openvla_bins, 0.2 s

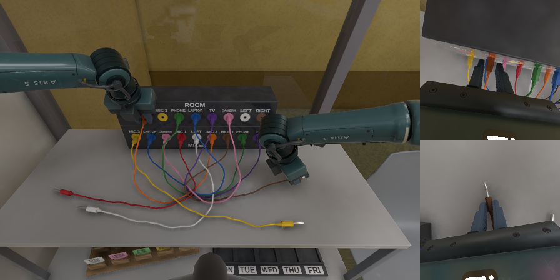R 234 104 564, 48 58 66, 23 64 -73, 13. L -190 -61 583, 0 35 94, 100 0 0, 23. Base. Head 0 41. Camera 1281, 0 -75 -66

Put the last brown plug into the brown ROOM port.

126 119 122 128 116 117 0 126 125 113 128 123 123 52 128 128 128 128 128
